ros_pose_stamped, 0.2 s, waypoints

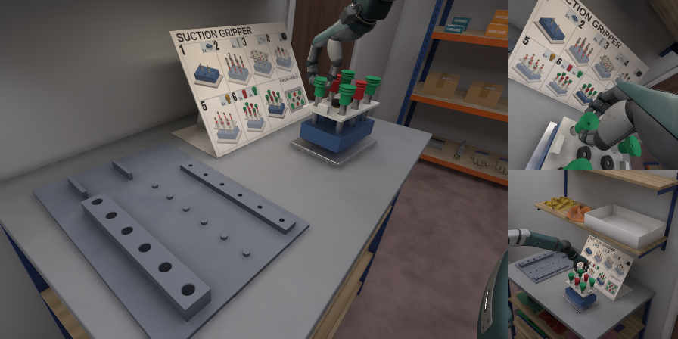R 594 -104 178, 0 2 -100, 97 -25 0, 27, tips 14 24 124, 25 65 125, 6 67 125. Base. Camera 224 507 365, 57 -62 -54, -71 -70 5
pose: {position: {x: 0.5937, y: -0.1041, z: 0.1780}, orientation: {x: -0.789, y: -0.614, z: -0.006, w: 0.008}}
gripper: {position: 0.0268}
thumb: {thumb_x: 0.0144, thumb_y: 0.0244, thumb_z: 0.1238}
index: {index_x: 0.0247, index_y: 0.0653, index_z: 0.1250}
middle: {middle_x: 0.0063, middle_y: 0.0669, middle_z: 0.1253}
base: {forward: 0.0000, left: 0.0000, turn_left: 0.000}

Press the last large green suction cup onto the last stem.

pose: {position: {x: 0.5935, y: -0.1040, z: 0.1784}, orientation: {x: -0.789, y: -0.614, z: -0.006, w: 0.008}}
gripper: {position: 0.0123}
thumb: {thumb_x: 0.0164, thumb_y: 0.0454, thumb_z: 0.1178}
index: {index_x: 0.0227, index_y: 0.0563, index_z: 0.1230}
middle: {middle_x: 0.0053, middle_y: 0.0560, middle_z: 0.1213}
